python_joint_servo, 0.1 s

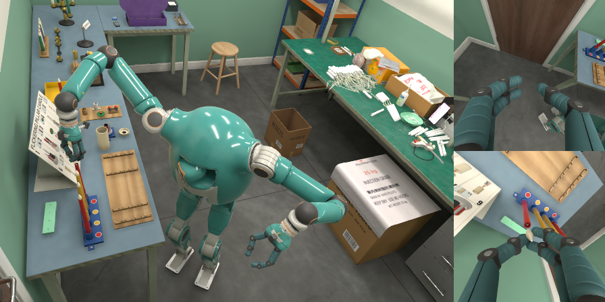R joints 67 134 -47 122 -55 71 111, 339 -435 301, 16 7 -98, 10 99 9, 0, tips 0 -10 144, 12 11 147, -12 2 144. L joints 1 71 45 132 -82 78 -84, 387 339 277, 53 -44 -73, -51 -85 14, 24, tips 0 21 145, 12 -20 146, -12 -20 146. Torso joints 436. Base. Camera 989 353 1260, -71 -20 -67, -40 91 14
right.servo_j([1.170, 2.339, -0.816, 2.133, -0.966, 1.232, 1.931])
right.gripper.move(0.000)
right.move_thumb(0.000, -0.010, 0.144)
right.move_index(0.012, 0.011, 0.147)
right.move_middle(-0.012, 0.002, 0.144)
left.servo_j([0.016, 1.242, 0.788, 2.305, -1.430, 1.361, -1.463])
left.gripper.move(0.024)
left.move_thumb(0.000, 0.021, 0.145)
left.move_index(0.012, -0.020, 0.146)
left.move_middle(-0.012, -0.020, 0.146)
torso.move(0.436)
base.move(0.000, 0.000, 0.000)

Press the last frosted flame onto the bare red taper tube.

right.servo_j([1.185, 2.329, -0.829, 2.134, -0.976, 1.236, 1.939])
right.move_thumb(0.000, -0.004, 0.142)
right.move_index(0.012, 0.002, 0.143)
right.move_middle(-0.012, 0.001, 0.144)
